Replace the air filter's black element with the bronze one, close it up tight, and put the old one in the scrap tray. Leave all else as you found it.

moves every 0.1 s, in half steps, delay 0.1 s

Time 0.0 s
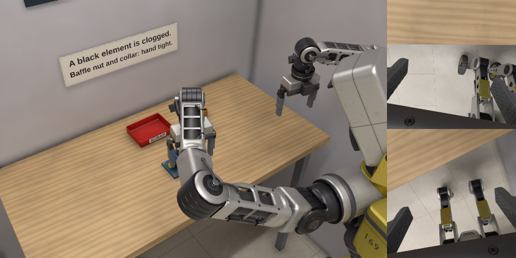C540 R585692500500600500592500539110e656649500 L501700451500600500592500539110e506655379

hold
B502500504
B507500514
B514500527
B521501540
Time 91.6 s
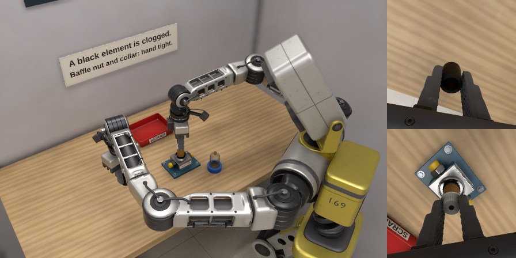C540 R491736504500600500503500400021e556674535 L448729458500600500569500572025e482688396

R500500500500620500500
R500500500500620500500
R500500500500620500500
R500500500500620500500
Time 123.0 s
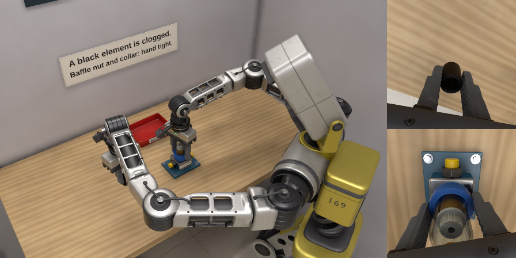C540 R491746504500600500426500567053e555680536 L448729458500600500569500572024e482688396

R500504500500500500500
hold
R500500500
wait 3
R500500500500500500511
hold
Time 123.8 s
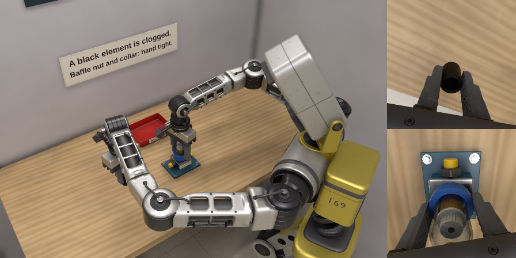C540 R491746504500600500426500568053e555679536 L448729458500600500569500572024e482688396

hold
hold
R500500500500480500500
R500502500500434500500
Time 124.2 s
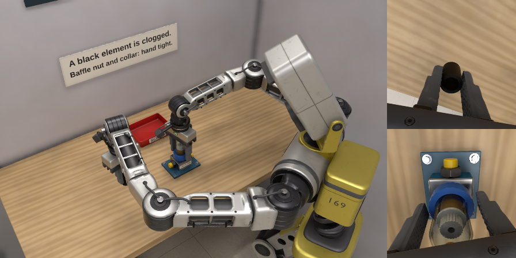C540 R491746504500600500425500567064e555679536 L448729458500600500569500572024e482688396

R500502500500396500500
R500500500500382500500
R500498500500380500500
R500498500500380500500
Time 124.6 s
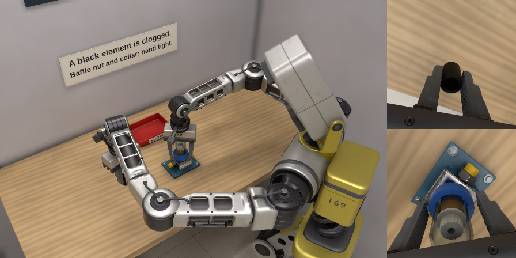C540 R491746504500600500400500498064e555681536 L448729458500600500569500572024e482688396

R500500500500380500500
R500502500498380501500
R500502500498380501500
R500500500500380500500
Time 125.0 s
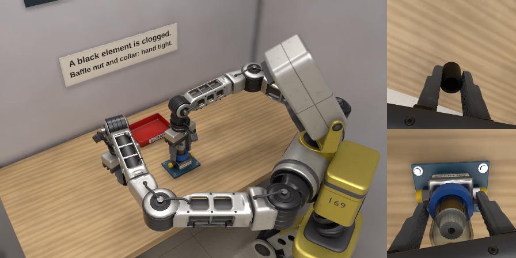C540 R491747504500600500439500421064e555683537 L448729458500600500569500572024e482688396

R500498500501380502500
R500500500501380502500
R501500502500380500500
R500500500500380500500
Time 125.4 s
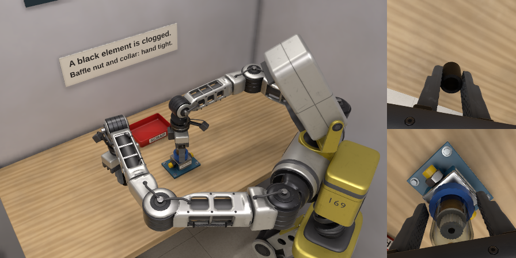C540 R491746504500600500524500403064e555685537 L448729458500600500569500572024e482688396

R500500500500380500500
R500500500500378500500
R500500500500378500500
R500500500500380500500
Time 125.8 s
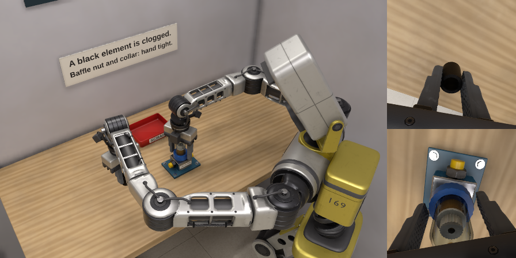C540 R491746504500600500591500459064e555686538 L448729458500600500569500572024e482688396

R500500500500380500500
R500500500500380500500
R500500500500380500500
R500500500500380500500
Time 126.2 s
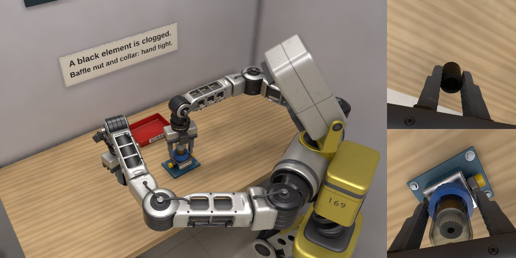C540 R491746504500600500589500545064e555687538 L448729458500600500569500572024e482688396

R500500500500380500500
R500500500500380500500e499494498
R500500500500384500500
R500500500500398500500
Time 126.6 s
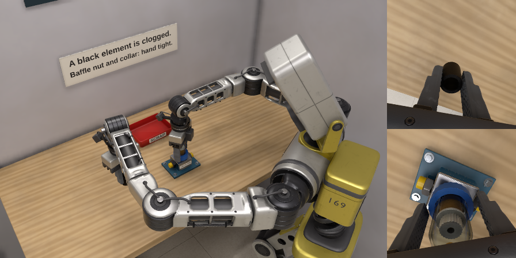C540 R491746504500600500521500598064e555688538 L448729458500600500569500572024e482688396

R500500500500424500460
R500500500500460500460
R500500500500488500490
R500500500500498500490
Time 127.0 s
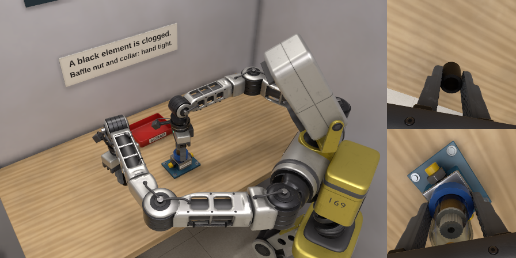C540 R491746504500600500475500597054e555688538 L448729458500600500569500572024e482688396

R500500500500520500490
R500500500500566500500
R500500500500604500500
R500500500500618500500
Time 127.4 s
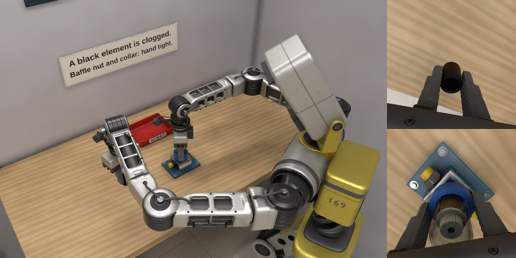C540 R491746504500600500507500600054e555688538 L448729458500600500569500572024e482688396

R500500500500620500500
R500500500500620500500
R500500500500620500500
R500500500500620500500
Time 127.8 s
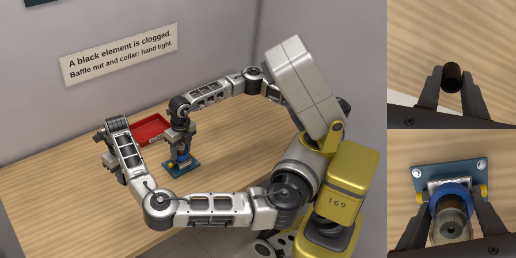C540 R491746504500600500582500557054e555687538 L448729458500600500569500572024e482688396

R500500500500620500500
R500500500500620500500
R501500502500622500500
R501500502500622500500
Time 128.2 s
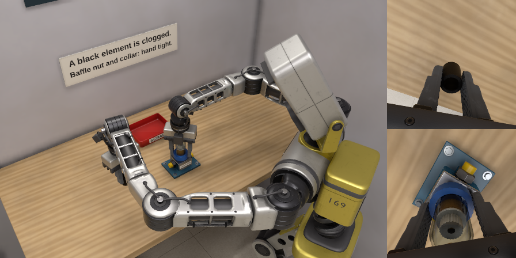C540 R491747504500600500596500472054e555687537 L448729458500600500569500572024e482688396

R501500502500620500500e499490498
R501500502500620500500
R501500502499622498500
R501500502499622498500
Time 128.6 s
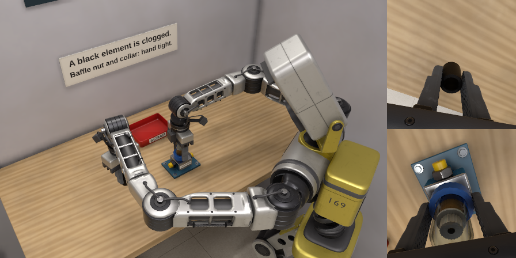C540 R491747504500600500538500407054e555685537 L448729458500600500569500572024e482688396

R502500499500620500500
R502500499499620498500
R502500499499620498500
R502500499500620500500
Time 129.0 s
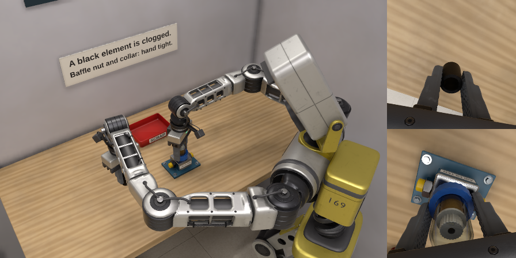C540 R491747504500600500451500413054e555684537 L448729458500600500569500572024e482688396

R502500499500620500500
R502500499500622500500e500486497
R502500499500622500500
R502500499500620500500
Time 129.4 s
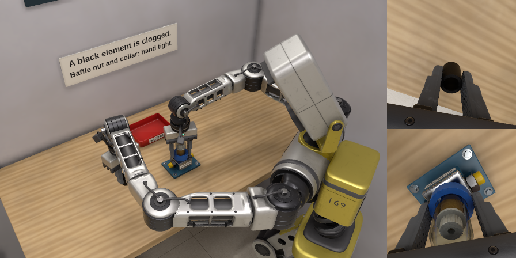C540 R491747505500600501401500484054e555682537 L448729458500600500569500572024e482688396

R502500499498616501500
R500500500498604501500
R500500500500582500500
R500500500500544500500
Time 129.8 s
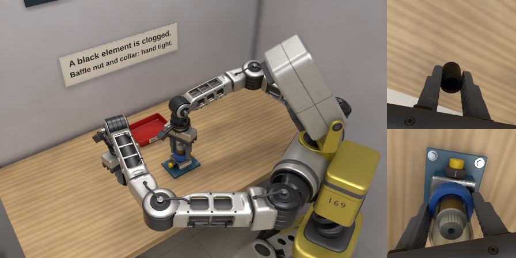C540 R491747504500600500420500560054e555680536 L448729458500600500569500572024e482688396

hold
hold
R500500500500500500510
hold
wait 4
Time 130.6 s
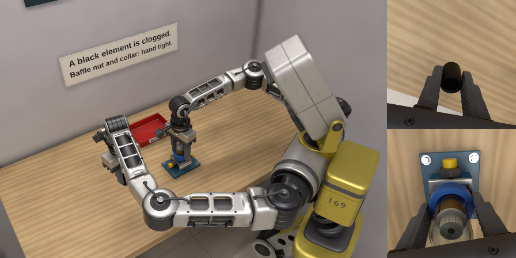C540 R491747504500600500428500569054e555680536 L448729458500600500569500572024e482688396

hold
hold
R500500500500496500500
R500500500500460500500
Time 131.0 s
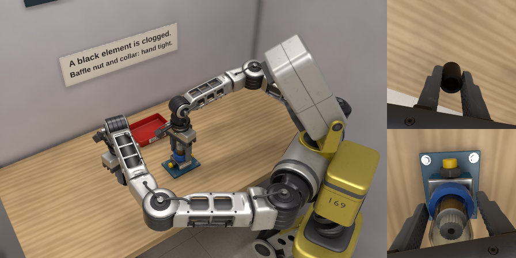C540 R491747504500600500428500569064e555680536 L448729458500600500569500572024e482688396

R500500500500412500500
R500500500500386500500
R500500500500380500500
R500500500500380500500
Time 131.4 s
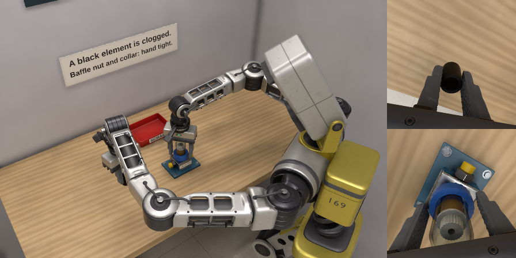C540 R491747504500600500401500511064e555682536 L448729458500600500569500572024e482688396

R500500500500380500500
R500500500500380500500
R500500500500380500500
R500500500500380500500
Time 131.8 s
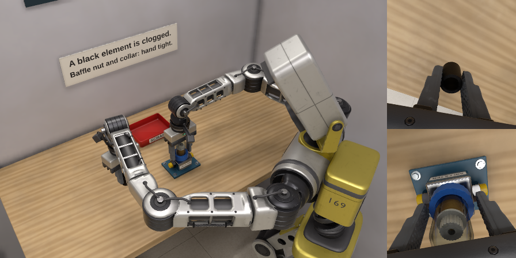C540 R491747504500600500429500430064e555684537 L448729458500600500569500572024e482688396

R500500500498380501500
R500500500498380501500
R500500500501380502500
R500500500501380502500
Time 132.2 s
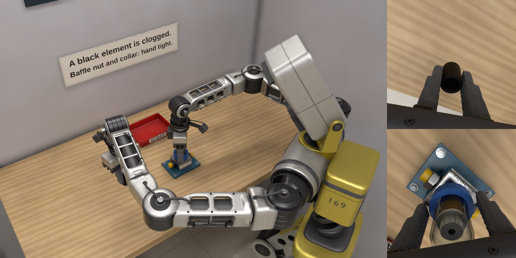C540 R491747504500600500510500401064e555685537 L448729458500600500569500572024e482688396

R500500500500378500500
R501500502500378500500
R500500500500380500500
R500500500500380500500
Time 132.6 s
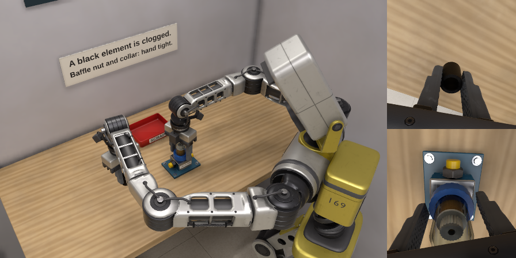C540 R491747504500600500585500447064e555686538 L448729458500600500569500572024e482688396

R499500498500380500500
R500500500500380500500e499494498
R500500500500380500500
R500500500500380500500
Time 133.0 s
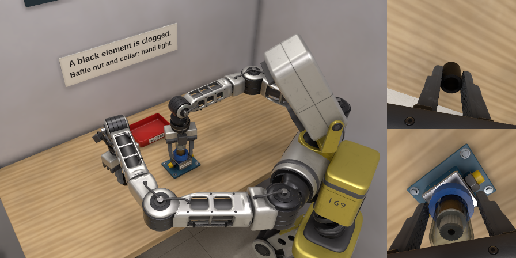C540 R491747505500600500595500532064e555687537 L448729458500600500569500572024e482688396

R500500500500380500500
R500500500500380500500
R500500500500380500500
R500500500500388500500
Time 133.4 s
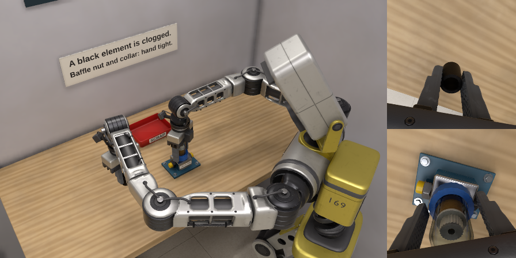C540 R491747504500600500534500594064e555687538 L448729458500600500569500572024e482688396

R500500500500402500460
R500500500500436500460
R500500500500474500460
R500500500500496500490
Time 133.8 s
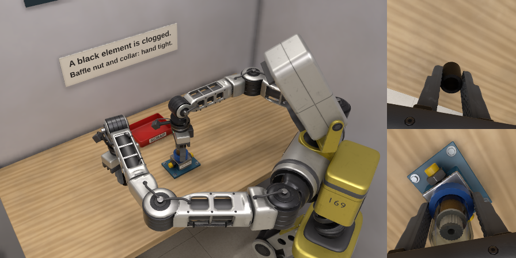C540 R491747504500600500475500597054e555688538 L448729458500600500569500572024e482688396

R500500500500504500490
R500500500500540500490
R500500500500588500500
R500500500500614500500
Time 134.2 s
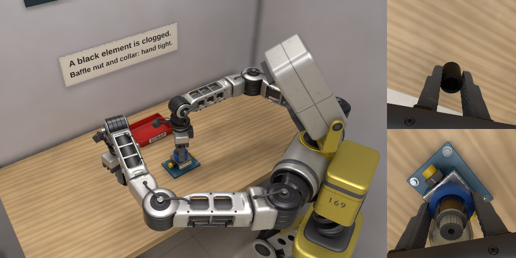C540 R491747504500600500496500600054e555688538 L448729458500600500569500572024e482688396

R500500500500620500500
R500500500500620500500
R500500500500620500500
R500500500500620500500
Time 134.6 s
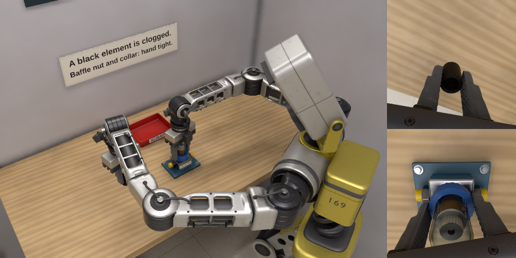C540 R491747504500600500575500567054e555688538 L448729458500600500569500572024e482688396

R500500500500622500500
R500500500500622500500
R500500500500620500500e498488497
R500500500500620500500
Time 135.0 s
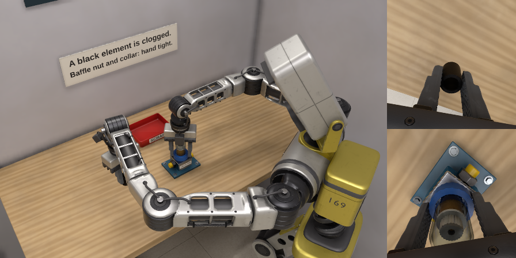C540 R491747504500600500599500483054e555687538 L448729458500600500569500572024e482688396

R500500500499620498500
R500500500499620498500
R500500500499622498500
R500500500499622498500
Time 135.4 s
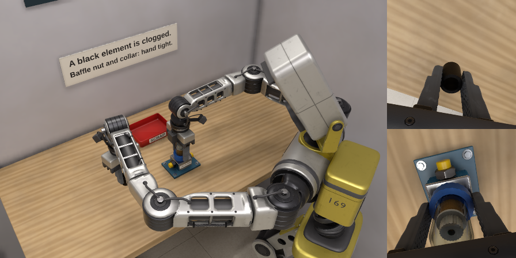C540 R491747504500600500548500413054e555685537 L448729458500600500569500572024e482688396

R500500500499620498500
R500500500500620500500
R500500500498620501500
R500500500498620501500
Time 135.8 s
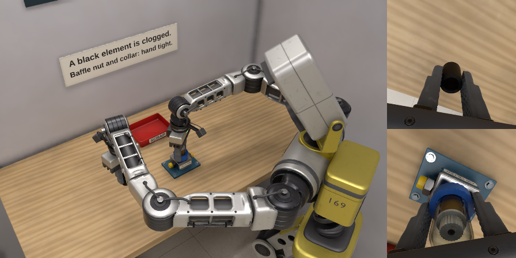C540 R491747504500600500462500408054e555684537 L448729458500600500569500572024e482688396

R500500500500622500500
R500500500500622500500
R500500500500620500500
R500500500500620500500
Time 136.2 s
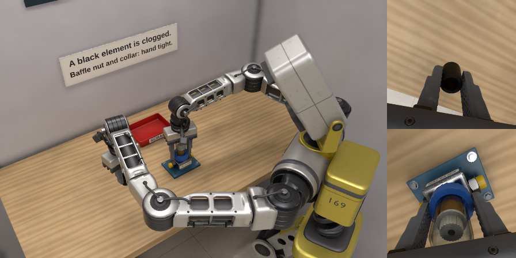C540 R491747504500600500404500473054e555683537 L448729458500600500569500572024e482688396

R500500500500620500500e500486497
R500500500500612500500
R500500500500598500500
R500500500500562500500
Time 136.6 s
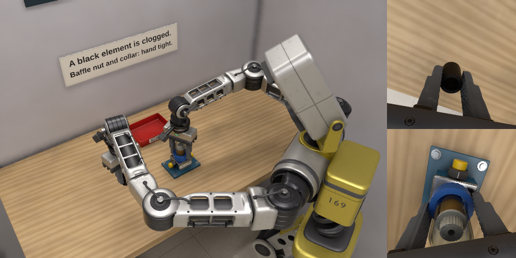C540 R491747504500600500416500554054e555681536 L448729458500600500569500572024e482688396

R500500500500524500500
hold
hold
R500500500500500500510
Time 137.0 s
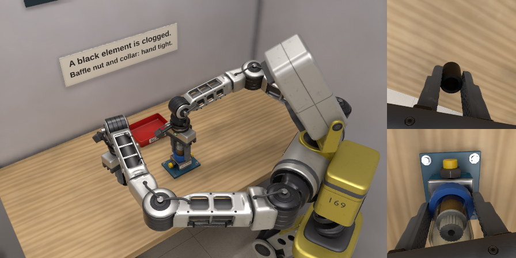C540 R491747504500600500428500569054e555680536 L448729458500600500569500572024e482688396

hold
hold
hold
R500500500500490500500
R500500500500470500500
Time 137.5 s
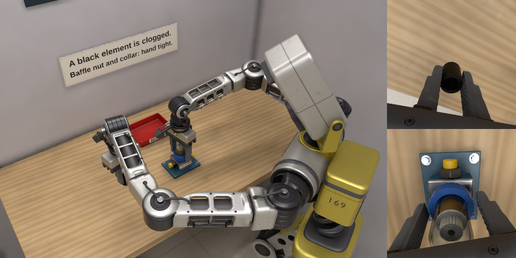C540 R491747504500600500428500569064e555680536 L448729458500600500569500572024e482688396

R500500500500442500500
R500500500500410500500
R500500500500390500500
R500500500500382500500
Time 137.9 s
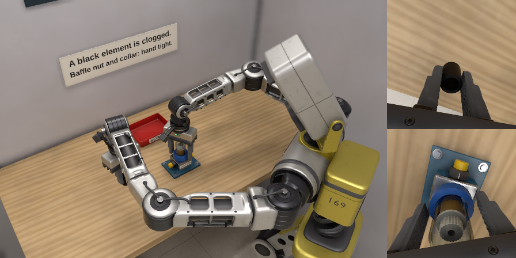C540 R491747504500600500406500533064e555681536 L448729458500600500569500572024e482688396

R500500500500380500500
R500500500498378501500
R501500502500378500500
R501500502500380500500
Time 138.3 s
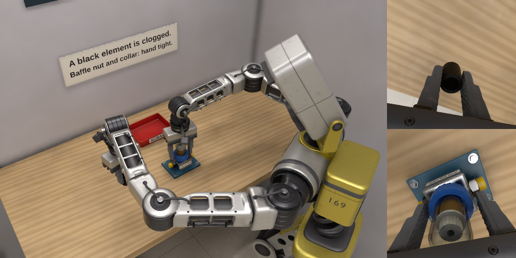C540 R491747504500600500415500448064e555684537 L448729458500600500569500572024e482688396

R499500498500380500500
R500500500500380500500
R500500500500380500500
R500500500498380501500
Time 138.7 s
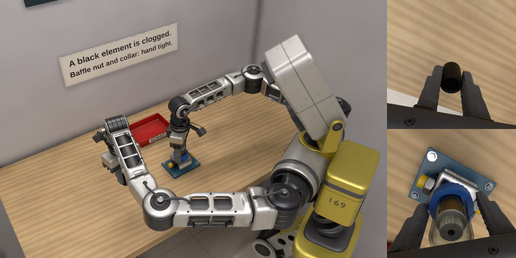C540 R491747504500600500488500401064e555685537 L448729458500600500569500572024e482688396

R500500500498390501500
R500500500500414500500
R500500500500444500460
R500500500500474500460
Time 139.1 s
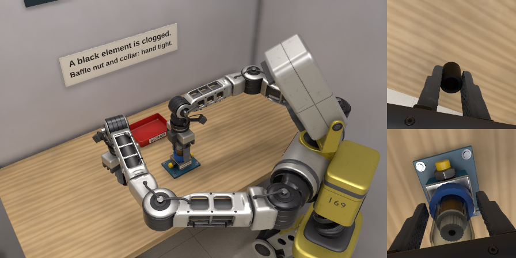C540 R491747504500600500561500421064e555686537 L448729458500600500569500572024e482688396

R500500500500494500460
R500500500500500500490
R500500500500508500490
R500500500500528500490
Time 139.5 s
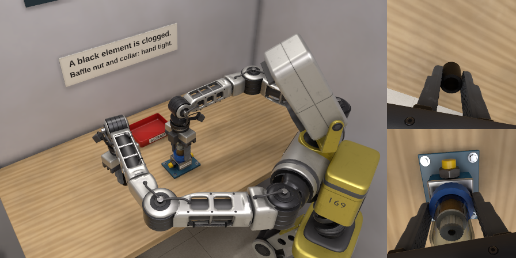C540 R491747504500600500570500429054e555687537 L448729458500600500569500572024e482688396

R500500500500554500500
R500500500500584500500
R500500500500604500500e503488500
R500500500500612500500
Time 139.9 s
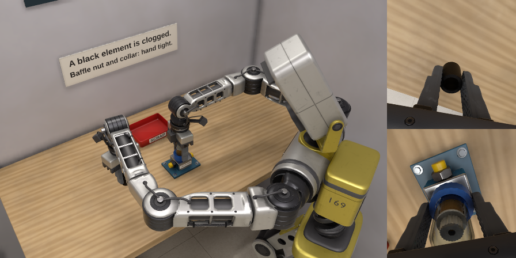C540 R491747504500600500538500408054e555686537 L448729458500600500569500572024e482688396

R500500500500614500500
R500500500500614500500
R500500500500614500500
R500500500500614500500
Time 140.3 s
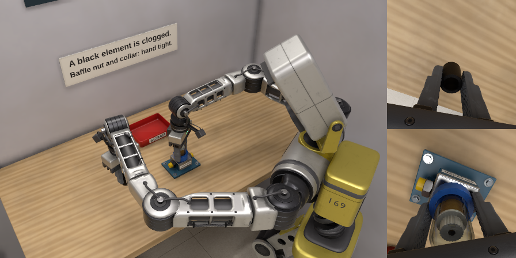C540 R491747504500600500457500410054e555684537 L448729458500600500569500572024e482688396

R500500500500614500500
R500500500500614500500
R500500500499604498500
R500500500499582498500
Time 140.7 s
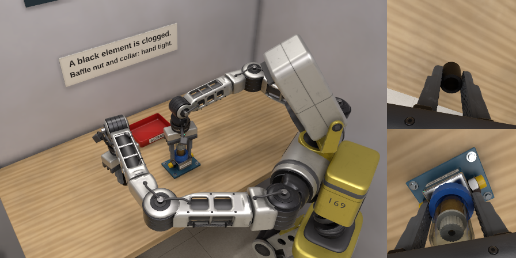C540 R491747504500600500404500472054e555683537 L448729458500600500569500572024e482688396

R500500500500558500500
R500500500500530500500
hold
hold
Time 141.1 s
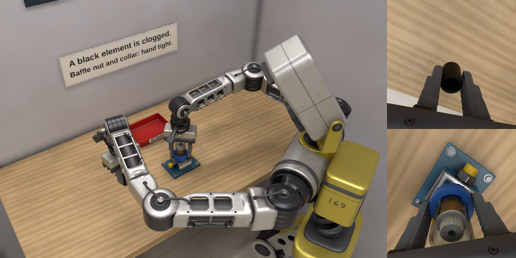C540 R491747504500600500401500514054e555682537 L448729458500600500569500572024e482688396

R500500500500502500521 L500498500
R500498500
R500488500500502500500 L500496500
R500472500500504500500 L500494500
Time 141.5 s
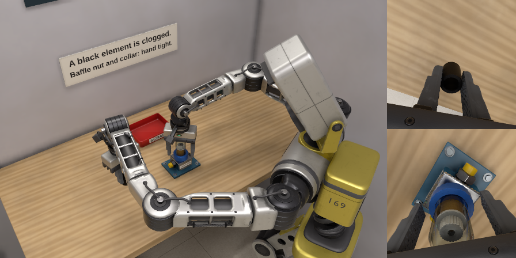C540 R491747504500600500401500515075e555682537 L448729458500600500569500572024e482688396

R500444500500508500500 L500490500
R500420500500510500500 L500490500
R501408502500512500500 L500488500
R504410505500512500500 L500486500
